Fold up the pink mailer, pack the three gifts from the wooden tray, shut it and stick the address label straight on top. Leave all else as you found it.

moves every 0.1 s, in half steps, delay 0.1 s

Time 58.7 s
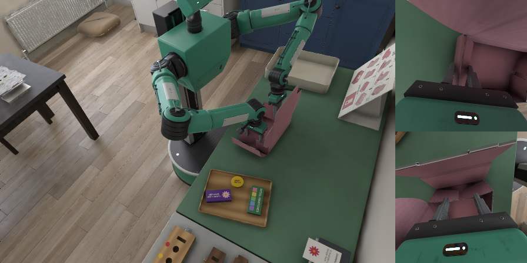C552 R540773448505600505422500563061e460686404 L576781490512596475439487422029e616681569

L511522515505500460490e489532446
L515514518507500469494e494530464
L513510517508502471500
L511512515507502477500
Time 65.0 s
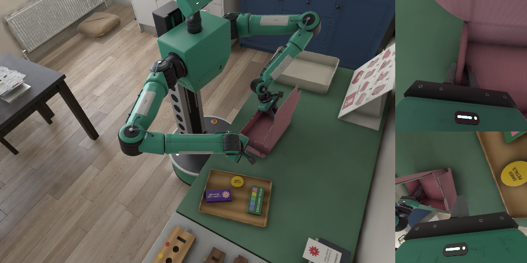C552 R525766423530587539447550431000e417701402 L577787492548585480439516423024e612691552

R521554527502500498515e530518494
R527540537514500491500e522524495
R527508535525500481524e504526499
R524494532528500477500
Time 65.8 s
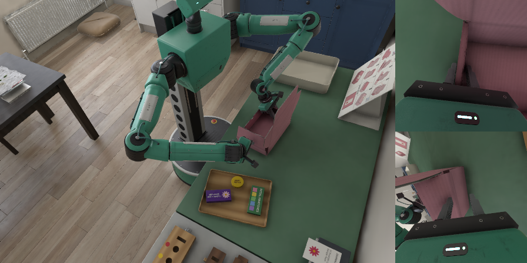C552 R534772434544568558458573446052e420710401 L577787492548585480439516423024e612691552

R527494537510500492504
R527498537502500498500
R527504537493500505504
R527506537488500510500e551474493
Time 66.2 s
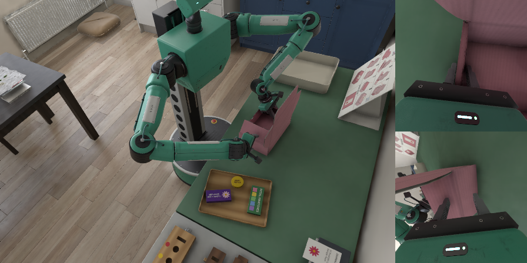C552 R540772442547564561461577449062e423714401 L577787492548585480439516423024e612691552

R525508534485500513496
R519516527470500524500
R511524517453500535494
R506528510444504533500
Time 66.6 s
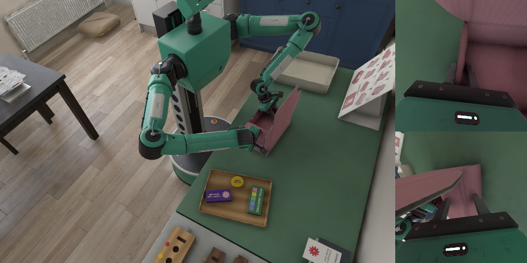C552 R544774447537579548451561437054e435706400 L577787492548585480439516423024e612691553

R502528509442508522490
R499532504439510509500
R499534504438510501490 L506518501
R496538499438508492485
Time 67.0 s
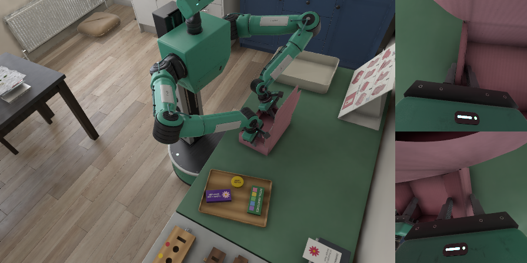C552 R543779446526596506441521422038e453688403 L577787492548585480439516423024e612691553

R497536497443504487490
R495526495457500491490
R494518490468500495490e533530501
R492516490472500498490
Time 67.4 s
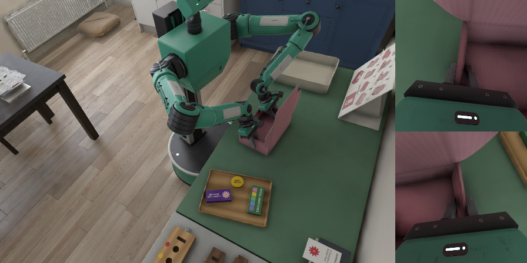C552 R542783445532590470440495420023e468683408 L577787492548585480439516423024e612691553

R490514492472500498500
R493518496480500500500
R496524499
R496528501
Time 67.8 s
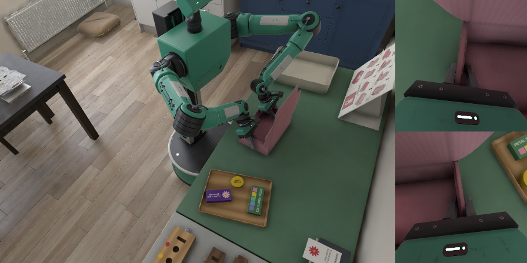C552 R541784443535584457440485421019e472687408 L577787492548585480439516423024e612691552

R498528502
R498524500
hold
R500520500
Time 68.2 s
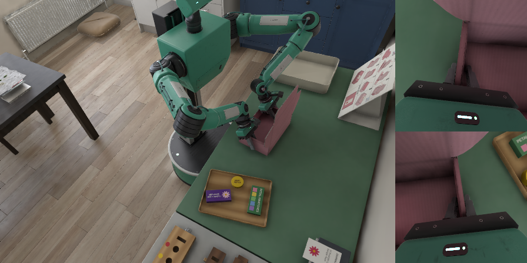C552 R540786443534584458440485421019e473688408 L577787492548585480439516423024e612691552

hold
hold
R500520500
R500522500
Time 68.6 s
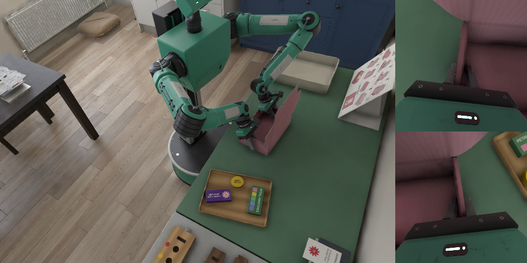C552 R540786443533584458440484421019e473688408 L577787492548585480439516423024e612691552

R502524500
R502526500
R502526500
R502526500494500499510
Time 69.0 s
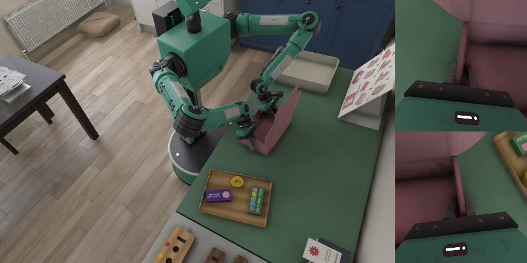C552 R540787443533585458440484421019e473688408 L577787492548585480439516423024e612691552

hold
hold
hold
R502522498493502496484
hold
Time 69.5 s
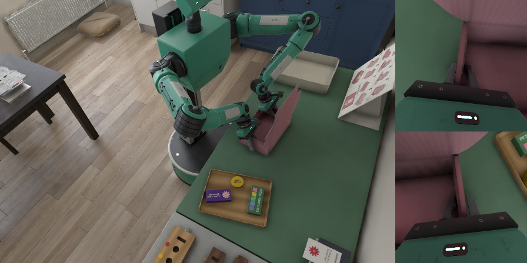C552 R540787444532586459441484421029e473688408 L577787492548585480439516423024e612691552

hold
hold
R502522498491502496490
R502522498491500496490
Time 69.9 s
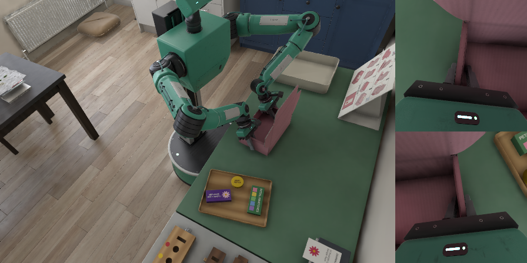C552 R540787443532586459440485421019e473688408 L577787492548585480439516423024e612691552

R504522501490500498500
hold
R504522501490500498507
R504524501
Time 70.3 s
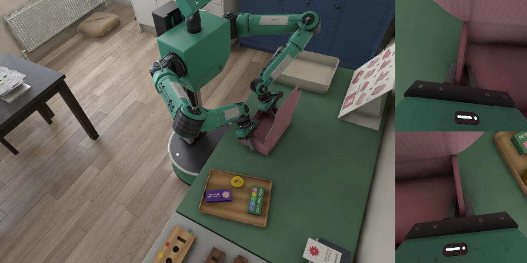C552 R540787443533586460440486421017e472688408 L577787492548585480439516423024e612691552

hold
R502522498
hold
hold
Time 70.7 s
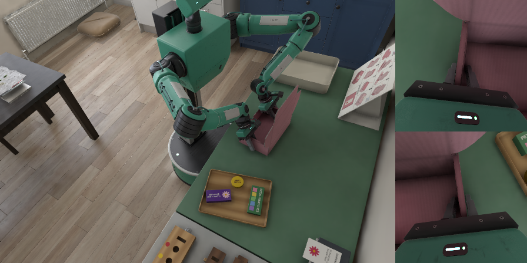C552 R540788443533585460441485420024e473689408 L577787492548585480439516423024e612691552

R502518498493504496514 L506516501497498493514
R502508498495504495500 L506506501495498497500
R504496499498504491517 L504496501490498500520
R504490499500502490500 L504490499490498500500
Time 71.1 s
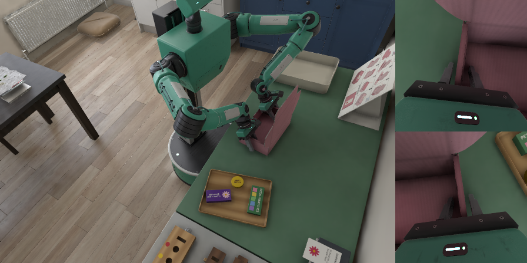C552 R540787444533586460441486421047e472688408 L577787492548585479439515422047e613691553

R502484498500502490500 L504486501492500500500
R498486502 L500490502494500501500
hold
hold
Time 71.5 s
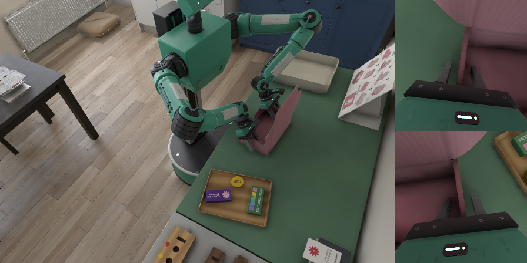C552 R541785444537584461440490421048e469688407 L577785492547584475439510421048e614691556

R500502500500500500500
hold
L500500502
hold
R496500499
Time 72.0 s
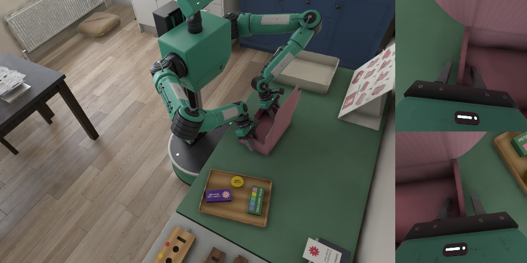C552 R541785444537584461440490421048e469688407 L578785492547584475439510421048e614691556

R494500499 L500502502
hold
hold
hold
R502458502508502508500 L500458502506498511500e501462523
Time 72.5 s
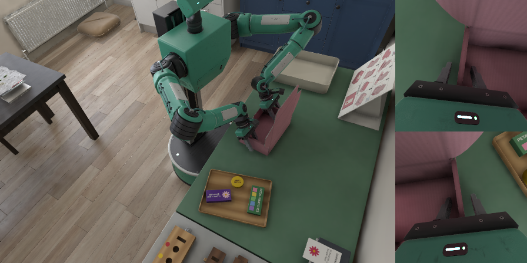C552 R540785443537584461440490421048e469688406 L578785492547584475439510421048e614691556

R503418505519502516500 L498416502509498523500e503434550
R495396513524502520500 L488396510510498529500e506432567
R481404522527502518500 L473404519510498531500e504450564
R462414535524500513500 L457414529507498526500e502460554
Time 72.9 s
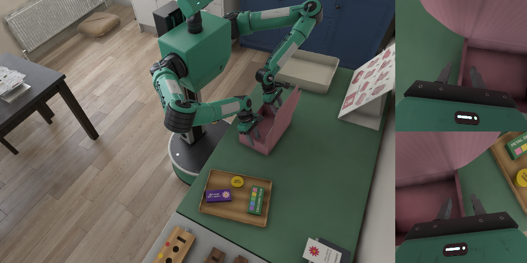C552 R540772444528591470439493421048e463677407 L577772493536591480439507421048e615681565

R450430540519500508500 L447430535502498519500e499468541
R463460531511500505500 L461460526500500510500
R485488513 L485486511501500504500
L500500502
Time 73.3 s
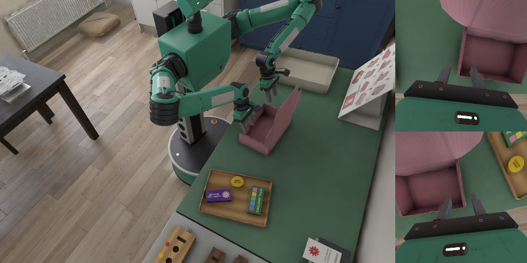C552 R532757451522596483440500420048e453669408 L568757499523596483439500421048e615673574

hold
hold
hold
R497496503 L496498501
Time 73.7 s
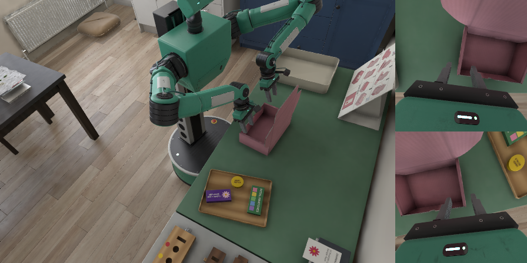C552 R532757451521596484440500420048e453669408 L568757499522596483439500420048e615673574

L496498501
R498498502 L498498502
hold
hold
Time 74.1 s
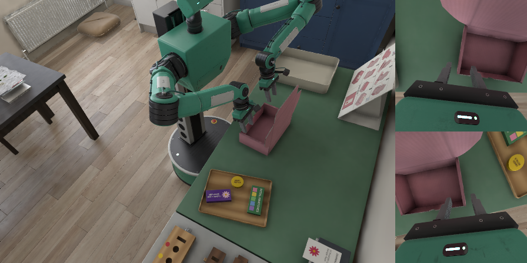C552 R532757451521596484440500420048e452669408 L568757499522596483439500421048e614673574

hold
B498497502
B494489508
B488478516
B482466525
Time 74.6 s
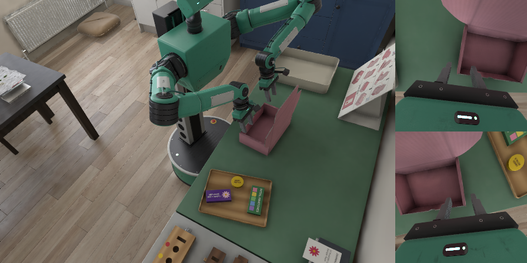C552 R532757452521596484440500420048e452669407 L567757500522596483440500420048e612673574

B476457531
B473449536
B471445540
B470444542
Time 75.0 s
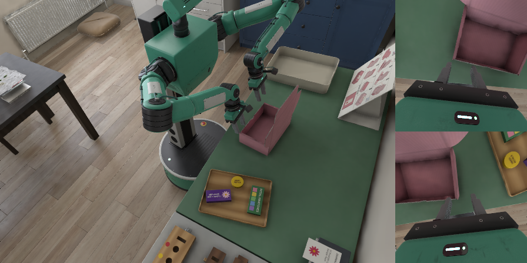C552 R522757451523596486447500415048e446669400 L552757502523596485447500415048e592673580

B471446540
B473449536
B477456532
B481466526
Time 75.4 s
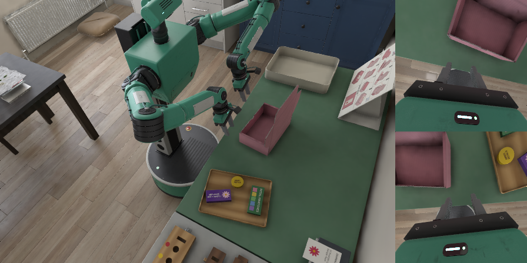C552 R509757449525596488458500409048e441669389 L534757503525596488458500409048e564673586

B487476518
B493488509
hold
hold
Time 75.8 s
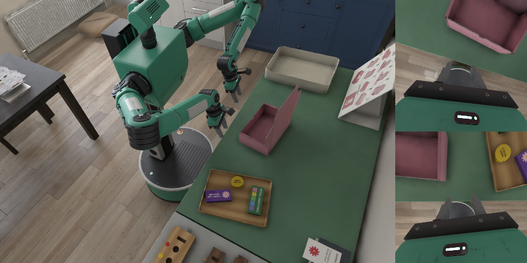C552 R503757447525596490463500407048e439669384 L525757502526596490463500407048e550673587

hold
hold
hold
hold
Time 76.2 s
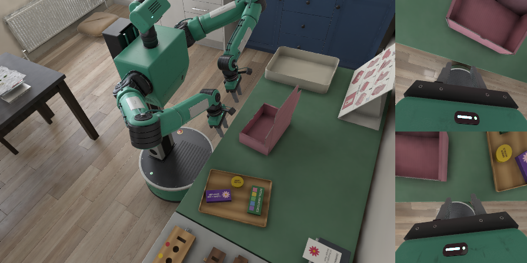C552 R504757448525596490463500407048e439669384 L526757503525596490463500407048e551673587

hold
R521502460500526500504 L535502510498512500500
R541506415502554500507 L567504519496526499500
R551510397503566503500 L585506525494532501500
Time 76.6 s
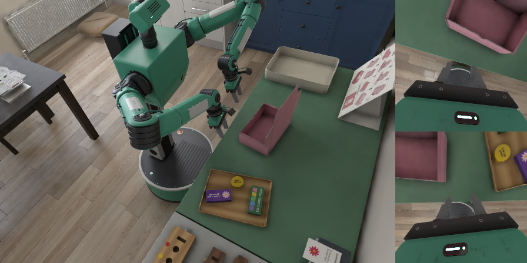C552 R505757444524596488457500410048e438670384 L528757503525596489460500408048e551674590

R551510397503566503511e503514497 L585506525494532501500
R550508396502564500500e508510500 L583504522494530499500
R547506398500564500503 L581504522494530499500
R547508398502566500500 L581504522494532499500
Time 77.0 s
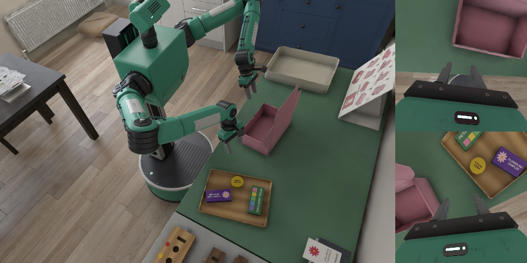C552 R516759422515597481420501440059e437673382 L546759508521596480440496420048e549680608

R549510398502566500504 L583504522494532499497e488524546
R551508399502564500500 L583504522496530499500e490518535
R549510400502564502503 L583504522496530499500e492518525
R545516399502564500500 L581504522494532499500
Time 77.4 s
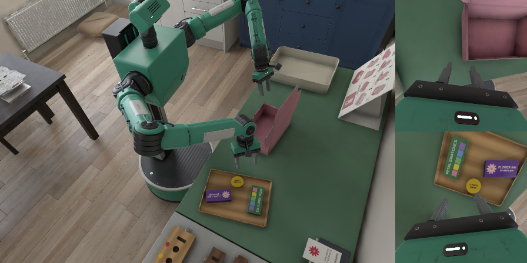C552 R527761400504598478401501484066e441677383 L564760513515595472423494436045e546685619

R536528401500560500500 L581504522494532499500
R514554417500542500500e533540507 L583502524494532499500
R493576437500522500500 L575504523496530499500
R487556464 L546502514497518497500
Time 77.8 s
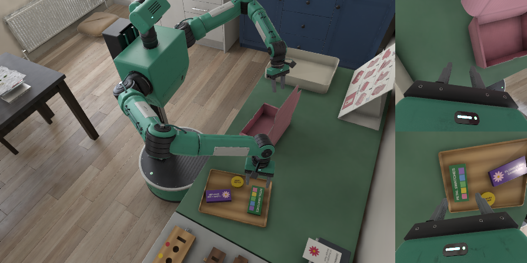C552 R534768380494598480403499525069e449684385 L582761517508594466411491456045e545691623

R492520488 L514498503498506498500
hold
hold
hold
